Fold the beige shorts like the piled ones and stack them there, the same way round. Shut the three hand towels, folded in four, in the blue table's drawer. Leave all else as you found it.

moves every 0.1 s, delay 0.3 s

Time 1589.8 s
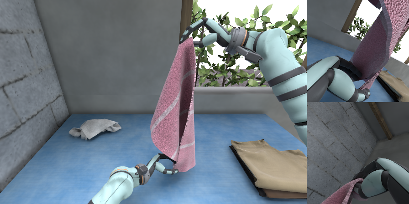C527 R519508357413545518459412523000t514535603i518542604m503540606e589556295 L519613342597524492492500400027t513479604i518440605m504439605e429621267 E500520

Lt500499500i500503500m500503500
Lt502482495i500512497m500507498
Lt504468486i499521491m500511495
Lt504467485i499522491m500512496
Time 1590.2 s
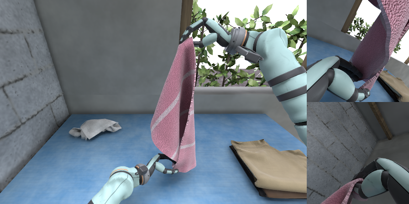C527 R519508357413545518459412523000t514535603i518542604m503540606e589556295 L519613342597524492492500400024t513479604i518442606m504442606e429621267 E500520

Lt503474485i499518491m500510496
Lt504473483i501521490m500507497
Lt505472482i501523489m500507497
Lt504472482i498523489
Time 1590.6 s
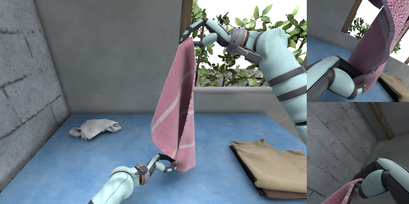C527 R519508357413545518459412523000t514535603i518542604m503540606e589556295 L519613342597524492492500400001t513465601i515451603m504452602e429621267 E500520

Lt505471482i499524488m501508498
Lt505470481i499525487m501508497
Lm501509497
Lt505469480i498526487m501510496
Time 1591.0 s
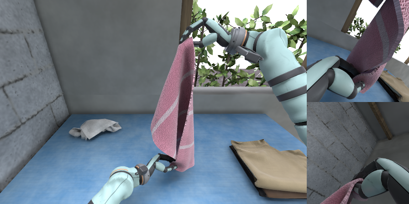C527 R519508357413545518459412523000t514535603i518542604m503540606e589556295 L519613342597524492492500400000t513464601i517451604m503454602e429621267 E500520

hold
Li498526486
Lt506467478i498526485m500510495
Li498527485
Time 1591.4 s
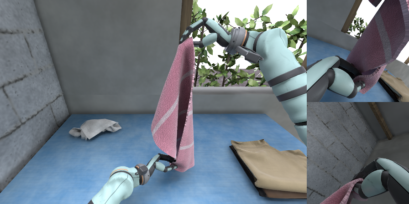C527 R519508357413545518459412523000t514535603i518542604m503540606e589556295 L519613342597524492492500400000t513464602i518452605m504455603e429621267 E500520

hold
hold
Lm499511495
hold
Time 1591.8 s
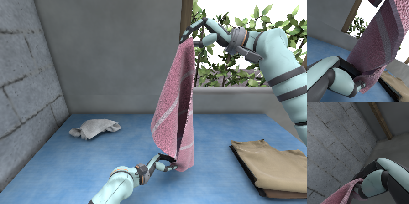C527 R519508357413545518459412523000t514535603i518542604m503540606e589556295 L519613342597524492492500400000t513464602i518452605m505455603e429621267 E500520

Lt505466477m499511494
Lt506466477i497527484
R500499498500501500500 L497498498501500501500i498528484m501511494
R502500497500503500500 L492497497503499502500t506466477
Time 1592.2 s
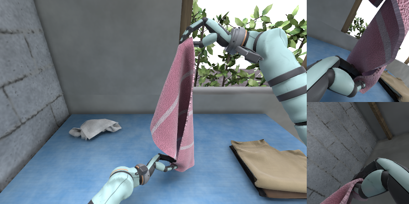C527 R519508357413545518459412523000t514535603i518542604m503540606e589556295 L519613342597524492492500400000t513464602i518452605m504455604e429621267 E500520

R505503496500505499500 L485497496505497504500i497528484m503510495
R509505496499508499500e518502490 L479496495507496506500t506465477
R510505495498510500500 L476495495508495508500
R510506495499510500500 L476494495509495508500i497528483m503510494
